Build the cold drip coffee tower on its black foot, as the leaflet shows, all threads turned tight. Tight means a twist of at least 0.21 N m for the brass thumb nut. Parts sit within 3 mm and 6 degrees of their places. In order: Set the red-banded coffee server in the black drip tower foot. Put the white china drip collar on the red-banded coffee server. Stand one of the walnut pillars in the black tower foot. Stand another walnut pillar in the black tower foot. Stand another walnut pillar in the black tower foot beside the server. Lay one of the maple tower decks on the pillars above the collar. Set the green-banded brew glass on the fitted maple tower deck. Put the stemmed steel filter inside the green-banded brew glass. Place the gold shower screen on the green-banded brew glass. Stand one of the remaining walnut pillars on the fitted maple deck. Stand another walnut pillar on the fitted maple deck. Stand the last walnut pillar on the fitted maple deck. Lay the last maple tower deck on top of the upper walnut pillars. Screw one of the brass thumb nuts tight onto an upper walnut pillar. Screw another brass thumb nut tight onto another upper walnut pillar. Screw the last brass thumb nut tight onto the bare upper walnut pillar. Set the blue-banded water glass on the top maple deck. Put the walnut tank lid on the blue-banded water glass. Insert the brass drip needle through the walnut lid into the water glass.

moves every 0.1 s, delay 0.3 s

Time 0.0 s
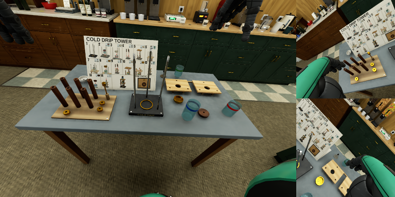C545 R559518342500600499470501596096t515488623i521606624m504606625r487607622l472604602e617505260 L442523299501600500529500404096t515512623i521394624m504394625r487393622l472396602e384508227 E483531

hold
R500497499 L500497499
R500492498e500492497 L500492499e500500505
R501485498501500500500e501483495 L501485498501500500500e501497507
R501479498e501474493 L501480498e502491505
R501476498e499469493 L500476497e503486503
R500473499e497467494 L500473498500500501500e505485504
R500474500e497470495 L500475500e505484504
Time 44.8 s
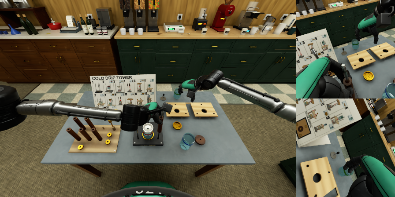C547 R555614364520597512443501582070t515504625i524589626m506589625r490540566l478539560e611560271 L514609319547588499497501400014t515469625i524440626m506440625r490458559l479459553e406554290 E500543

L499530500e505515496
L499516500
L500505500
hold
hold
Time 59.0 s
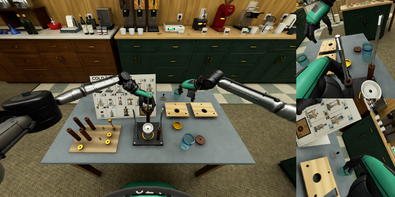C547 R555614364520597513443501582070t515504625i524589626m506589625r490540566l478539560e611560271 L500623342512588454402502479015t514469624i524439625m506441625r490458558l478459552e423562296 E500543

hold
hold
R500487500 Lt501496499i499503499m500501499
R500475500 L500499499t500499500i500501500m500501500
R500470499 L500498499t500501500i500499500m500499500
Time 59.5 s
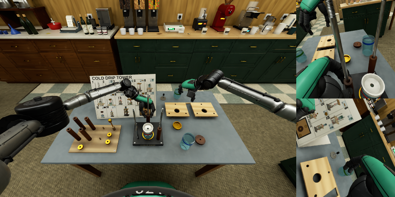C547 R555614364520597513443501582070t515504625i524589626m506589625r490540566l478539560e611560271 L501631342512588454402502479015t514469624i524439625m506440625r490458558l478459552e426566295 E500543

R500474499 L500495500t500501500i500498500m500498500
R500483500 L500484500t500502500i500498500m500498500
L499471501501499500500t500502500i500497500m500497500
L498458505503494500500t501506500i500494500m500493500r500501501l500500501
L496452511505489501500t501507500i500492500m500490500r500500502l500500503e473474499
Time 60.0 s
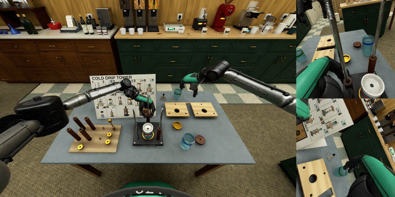C547 R555603364520597513443501582070t515504625i524589626m506589625r490540566l478539560e612557271 L501631341512588454402502479017t514471624i524438625m506439625r490458558l478459552e425565295 E500543

L492458525507487502500t501505500i500493500r500500502
L487469537507487503500r500503504l501502505
R500500500 L481480543507486503500r500503504l501502503
L473486542507486503500l501501503
L461489531507486504500r500500502l500500502e483487495
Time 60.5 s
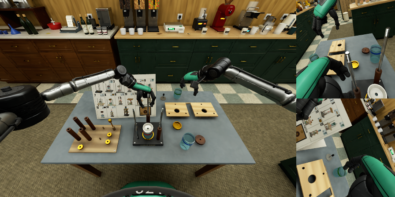C547 R555602364520597513443501582070t515504625i524589626m506589625r490540566l478539560e612557272 L499611348516591463406503466033t515478624i524429625m506429625r490458560l478459555e415555295 E500543

L452488518507485504500e469485487
L447488506507486504500r500500502e461486479
L447489498506487505500r500499501
L455492494505489504500r500499501
L467494493503492503500r500499501
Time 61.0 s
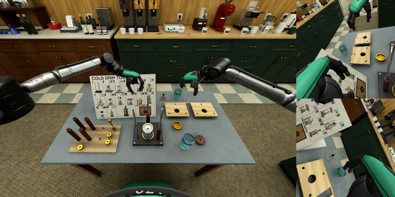C547 R555602364520597512443501582070t515504625i524589626m506589625r490540566l478539560e612557271 L481602367517596479418502443035t515478624i524428625m506428625r490461564l478461559e408548293 E500543

L482497496
hold
hold
hold
B500500501
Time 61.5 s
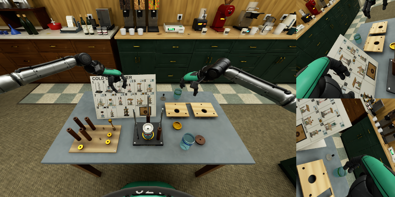C547 R555602364520597513443501582070t515504625i524589626m506589625r490540566l478539560e612557272 L460599366514598490429503429035t515478624i524428625m506428625r490460566l478461559e393544282 E500543

B499498508
B498493522
B497488537
B497484550
B496482561
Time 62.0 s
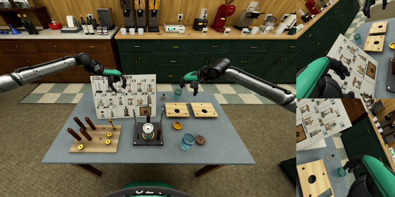C547 R555602364520597512443501582070t515504625i524589626m506589625r490540566l478539560e612557272 L461599365514598489429503430035t515478624i524428625m506428625r490460566l478461559e393544282 E500543

B495480568
B495479570
B496479569
B496480565
B496483556
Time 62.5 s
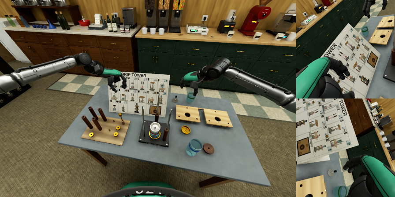C547 R555602364520597512443501582070t515504625i524589626m506589625r490540566l478539560e612557272 L460599365514598489429503430035t515478624i524428625m506428625r490460566l478461559e393544282 E500543

B497486544
B498491531
B499495516
hold
hold
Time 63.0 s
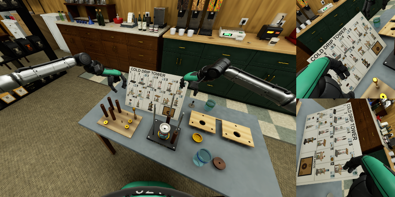C547 R555602364520597512443501582070t515504625i524589626m506589625r490540566l478539560e611557272 L460599366514598489429503430035t515478624i524428625m506428625r490460566l478461559e392544282 E500543

hold
hold
L495512506502500503500t500502500i500498500m500498500
L489525514505501506500t500504500i500496500m500496500
L484537519507501508500
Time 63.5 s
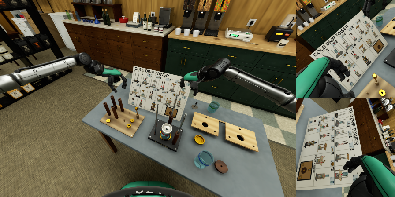C547 R555602364520597512443501582070t515504625i524589626m506589625r490540566l478539560e612557272 L460599365514598489429503430035t515478624i524428625m506428625r490460566l478461559e393544282 E500543

L483542520508501509500
L488541514506501507500
L494534506
L498520502e504505501
hold
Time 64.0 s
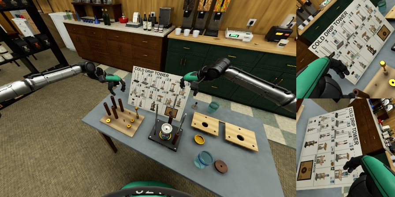C547 R555602364520597513443501582070t515504625i524589626m506589625r490540566l478539560e612557272 L454613373503600498428501431043t515482624i524424625m506424625r490460566l478461559e396549285 E500543

hold
hold
L499510500
L499520500500500501500
L500524499
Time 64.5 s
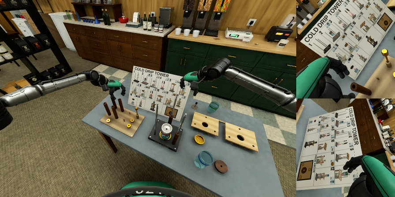C547 R555602364520597513443501582070t515504625i524589626m506589625r490540566l478539560e612557272 L453623375501600500428501431043t515482624i524424625m506424625r490460566l478461559e399552286 E500543

L500522500
L500514500
hold
hold
hold
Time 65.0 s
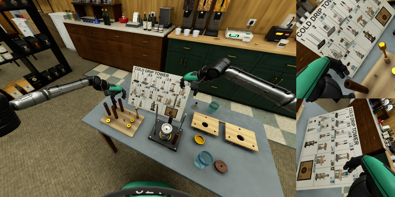C547 R555602364520597513443501582070t515504625i524589626m506589625r490540566l478539560e612557272 L452632375500600500428500431043t515482624i524424625m506424625r490460566l478461559e401557287 E500543

L500500499t500495500i500505500m500505500
L500501499t500489500i500511500m500511500
L500502500500500499500t500489500i500512500m500512500
L500502500t500490500i500512500m500512500
Lt500491500i500505500m500505500
Lt500498500i500505500m500505500
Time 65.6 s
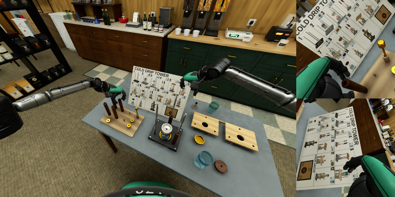C547 R555602364520597513443501582070t515504625i524589626m506589625r490540566l478539560e612557272 L452634375500600501428500431029t515475624i524431625m506431625r490460566l478461559e402557287 E500543

Lt500501499i499502499m500501499
Lt501497498i499504498m500503498r500500498l501500498
L500497500i499503499m500501499r500500497
L500485499t501494499m500502500l501500497
L500471499r500500497
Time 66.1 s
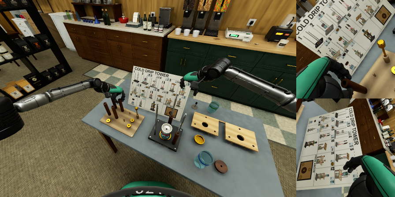C547 R555602364520597513443501582070t515504625i524589626m506589625r490540566l478539560e612557272 L452634375501600501428501431016t514471624i524439625m506440625r490460566l478461559e402558287 E500543

L503461497r500500497l500500498
L508456493500499500500i499504499r500500497l500500498e487476496
L516455487500498500500
L523456481500497500500r500499498l500499498
L527458477500497500500
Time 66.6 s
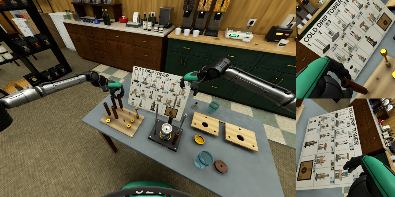C547 R555602364520597512443501582070t515504625i524589626m506589625r490540566l478539560e612557272 L453621374501600501428501431015t515469624i524439625m506440625r490460561l479461556e398553285 E500543

L528460476499497500500
L529461476499498500500r499499499l500499499e497481499
L530461476499498500500
L530461475499498500500
L530461475500497500500
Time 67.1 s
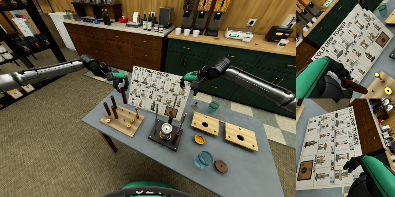C547 R555602364520597513443501582070t515504625i524589626m506589625r490540566l478539560e612557272 L466598363500600501431501427015t515470624i524439625m506440625r490459559l479460553e393542283 E500543

L530462475500497500500
L530461475500498500500
L530461475499498500500e510480507
L530461475499498500500e513479509
L530461476500497500500e516478509
